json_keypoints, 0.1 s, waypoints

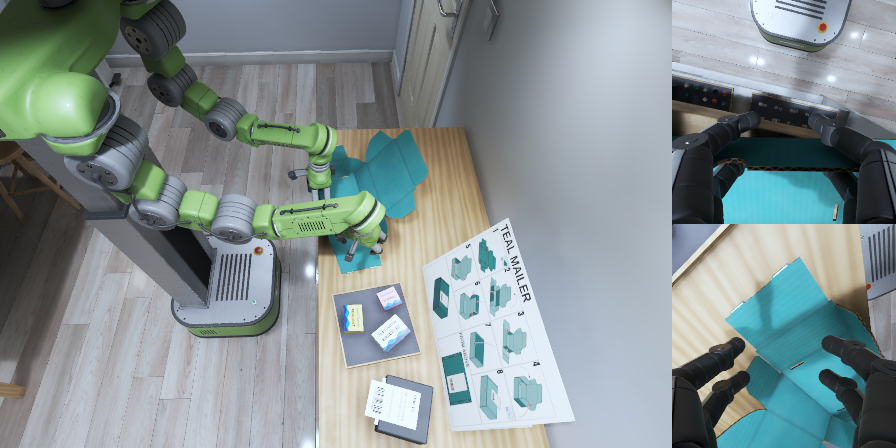R 575 -197 932, 4 25 -97, -91 41 6, 71, tips 19 -43 147, 18 43 146, -18 43 146, -18 -43 146. L 453 4 870, -7 -1 -100, -19 98 0, 44, tips 18 30 146, 18 -30 146, -18 -29 147, -18 30 147. Base. Camera 495 -696 1867, 1 51 -86, 100 -3 -1
{"right": {"points": [570.2, -226.3, 1047.8, 616.6, -215.1, 928.7, 534.1, -178.1, 934.5], "thumb": [18.5, -43.4, 146.6], "index": [18.4, 43.1, 146.1], "middle": [-18.4, 42.7, 146.4], "ring": [-18.4, -43.0, 146.5]}, "left": {"points": [462.1, 5.1, 989.2, 447.1, 34.7, 869.6, 459.3, -27.6, 869.4], "thumb": [18.5, 29.7, 146.4], "index": [18.4, -29.8, 146.4], "middle": [-18.4, -29.1, 146.7], "ring": [-18.4, 30.3, 146.9]}, "base": [0.0, 0.0, 0.000]}

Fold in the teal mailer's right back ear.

{"right": {"points": [594.8, -245.9, 1030.8, 640.1, -214.3, 914.8, 549.2, -202.0, 919.0], "thumb": [18.5, -43.5, 146.7], "index": [18.4, 43.4, 146.1], "middle": [-18.4, 42.1, 146.5], "ring": [-18.4, -42.4, 146.6]}, "left": {"points": [463.7, 6.7, 975.9, 445.7, 36.3, 856.5, 458.0, -27.0, 856.4], "index": [18.4, -30.6, 146.7], "middle": [-18.4, -32.1, 148.7], "ring": [-18.4, 27.9, 148.8]}, "base": [0.2, 0.0, 0.000]}
